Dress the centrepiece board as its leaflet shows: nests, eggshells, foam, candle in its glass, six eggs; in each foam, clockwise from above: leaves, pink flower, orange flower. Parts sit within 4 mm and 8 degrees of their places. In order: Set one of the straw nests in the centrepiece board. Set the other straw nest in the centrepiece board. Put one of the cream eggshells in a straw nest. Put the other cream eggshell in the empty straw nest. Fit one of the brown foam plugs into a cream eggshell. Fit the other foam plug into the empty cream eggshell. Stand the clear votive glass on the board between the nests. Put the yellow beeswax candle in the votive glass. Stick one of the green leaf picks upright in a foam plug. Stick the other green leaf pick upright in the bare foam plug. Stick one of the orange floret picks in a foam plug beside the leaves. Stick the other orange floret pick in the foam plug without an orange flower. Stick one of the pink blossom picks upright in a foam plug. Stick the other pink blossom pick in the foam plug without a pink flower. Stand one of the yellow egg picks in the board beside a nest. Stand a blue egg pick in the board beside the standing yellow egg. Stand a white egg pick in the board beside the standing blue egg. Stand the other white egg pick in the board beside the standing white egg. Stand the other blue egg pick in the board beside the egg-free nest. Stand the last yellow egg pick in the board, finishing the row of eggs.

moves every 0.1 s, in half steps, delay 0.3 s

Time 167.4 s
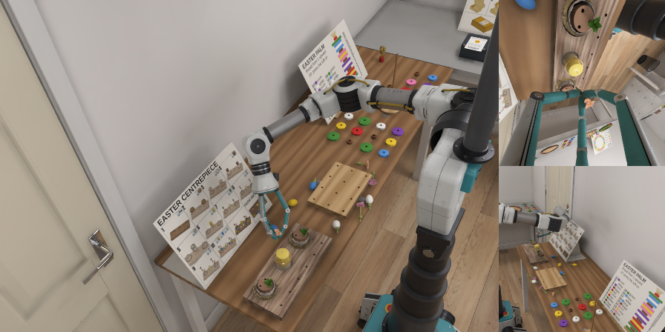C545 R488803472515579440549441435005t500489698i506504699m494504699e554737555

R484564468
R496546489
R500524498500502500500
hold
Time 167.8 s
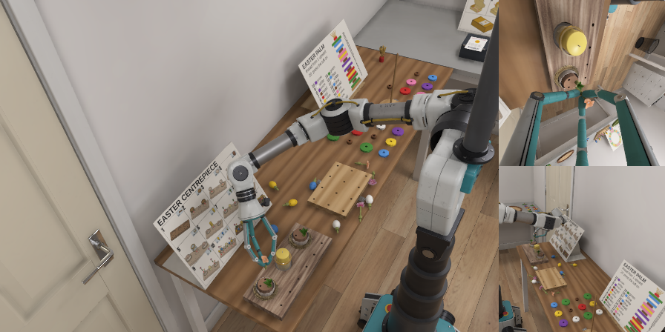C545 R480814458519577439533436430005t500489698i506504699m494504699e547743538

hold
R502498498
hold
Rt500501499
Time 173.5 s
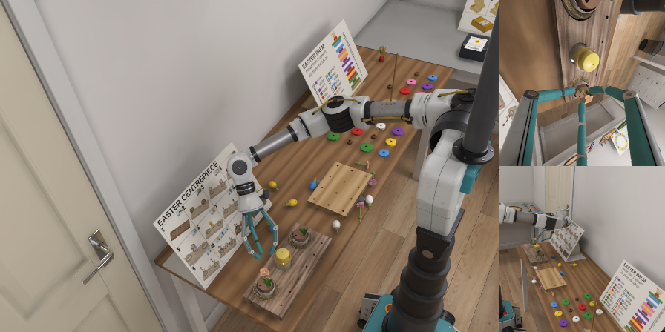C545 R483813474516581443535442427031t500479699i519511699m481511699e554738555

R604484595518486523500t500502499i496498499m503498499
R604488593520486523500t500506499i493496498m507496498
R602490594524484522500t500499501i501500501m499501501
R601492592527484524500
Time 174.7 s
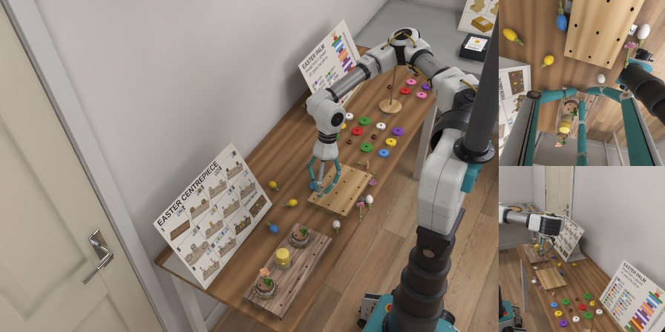C545 R536808530485597482570497428025t500481700i516509700m484510700e618715596

R602508594529484517500
R602510594529484515500
R602518594529486513500
R602522594529486513500
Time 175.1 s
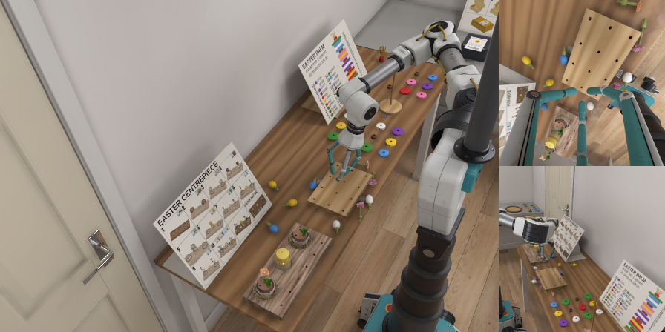C545 R553809548473596498576520438025t500481700i516509700m484510700e648714595

R599538592526488512500e665508412
R595552589524490510500e639508413
R578568576520492509500
R561574558515494505500
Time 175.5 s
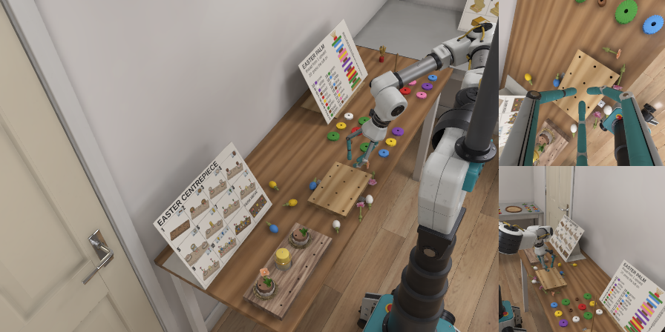C545 R571812567464593512578537450025t500481700i516509700m484510700e680715583

R536570532511496504500
R517558513
R504536501
hold
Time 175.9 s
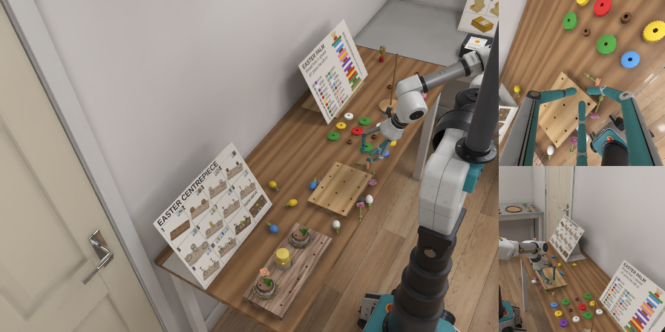C545 R585826581458589520579546459025t500481700i516509700m484510700e691716575

hold
hold
hold
hold
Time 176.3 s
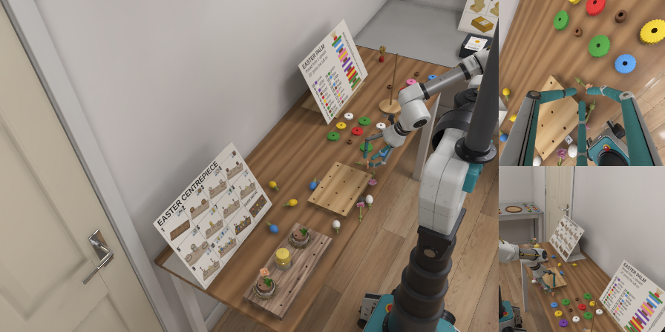C545 R586830582458588521579547460025t500481700i516509700m484510700e689716576

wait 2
R488510510
R474522523500502500500
R468532528500504500500
R472536523
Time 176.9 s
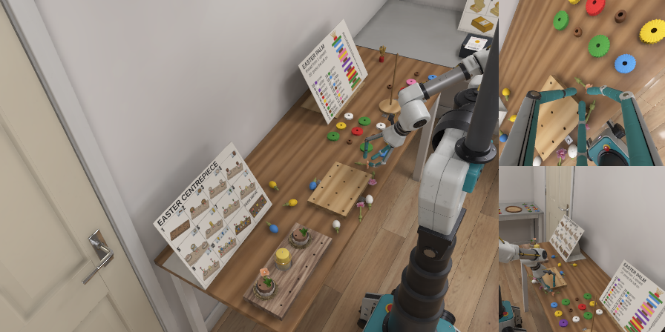C545 R585831582458588521579547460025t500481700i516509700m484510700e688716577

R484534513
R494530503
R500524498
R499516496
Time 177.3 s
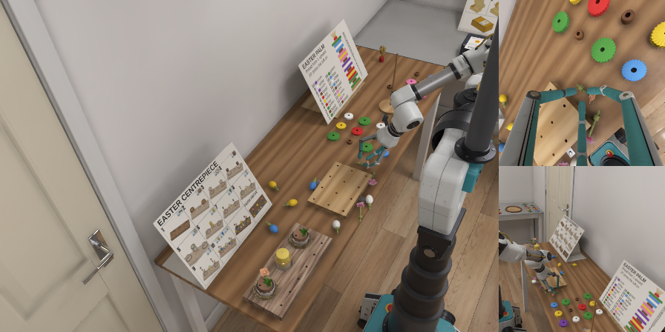C545 R580836587458588522578547458025t500481700i516509700m484510700e679718583

hold
hold
Ri500501500
hold
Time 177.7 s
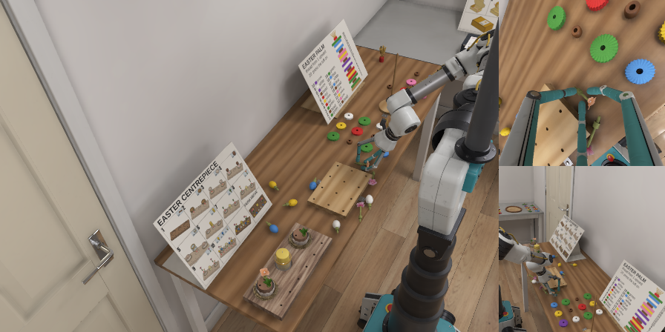C545 R580841587458588522578547458025t500481700i516508700m484509699e677718585

Ri500502500m499501500
Rt500503500i497500500m502499500
Rt500505500i495498500m504498500
Rt500505500
Rt500505500i496498500m504498500
Rt500500499i496498500m504498500
Ri496498500m504498500
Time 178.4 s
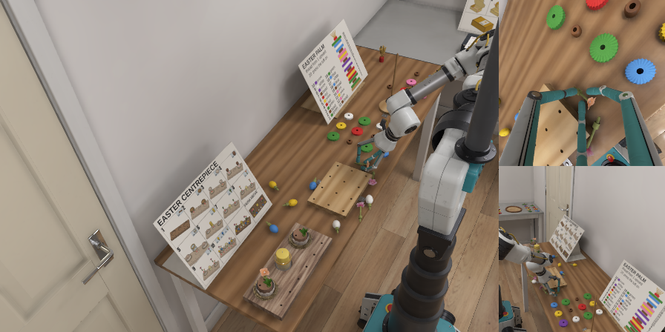C545 R580841587458588522578547458017t500485700i512507699m487507699e676718585

Rt500499500i496498500m504498500
Rt500499500i496498500m504498500
Ri496498500m504498500
Rt500503499i496498498m503498498
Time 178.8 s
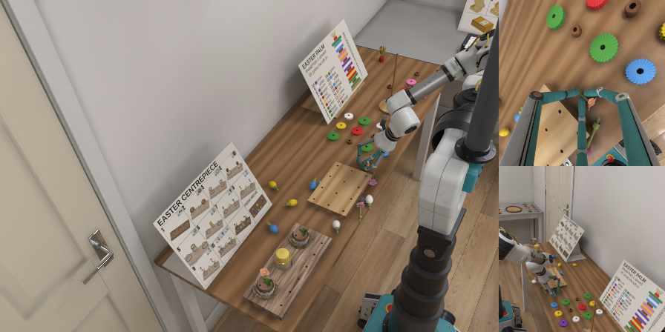C545 R580841587458588522578547458010t500485699i508505699m492505699e677718585

Rt500507498i491495496m508496496
Rm508496496
hold
R502490498t500502499i493497497m507498498
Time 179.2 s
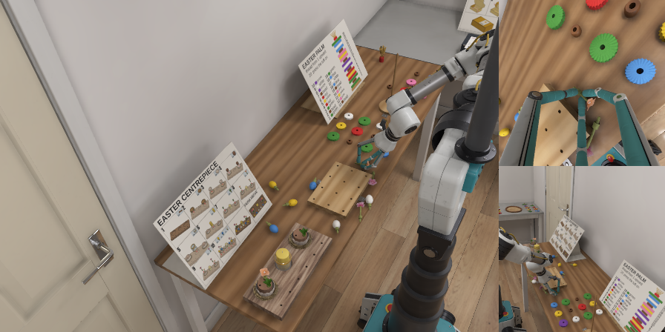C545 R580841587458588522578547458008t500485699i507503700m492504699e677718585

R500482498t500501500i494498498m506499499
R499470496
R499464496i494499498
R499466496i493499498m506500498
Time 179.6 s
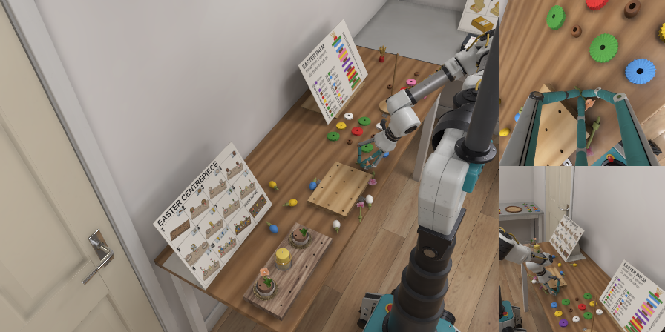C545 R580840587458588522578547458005t500488698i507503699m493503699e678718584

R501474496
R500484498m507500497
Ri493498497m507499497
Ri492498497
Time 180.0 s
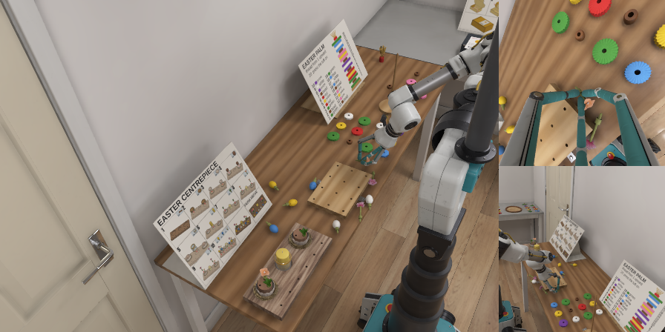C545 R580834587458588522578547458005t500488698i507503699m493503699e681717582

hold
Rt500502499m507499498
R499496494
R494484487500502498500i491498497m508499498
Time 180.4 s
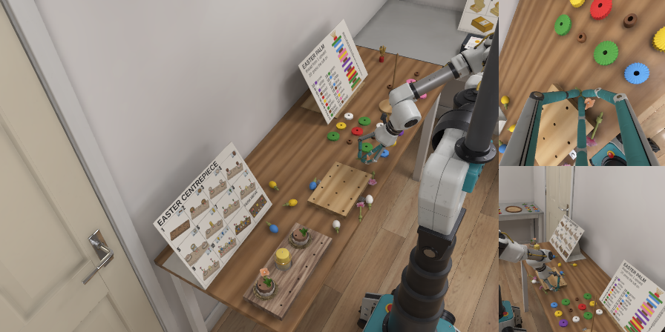C545 R580834587458588522578547458005t500488698i506503699m493503699e682717582

R481472475497502496500
R457464451491504494500m509498497
R434464426482506489500
R417464407473510484500i490497496
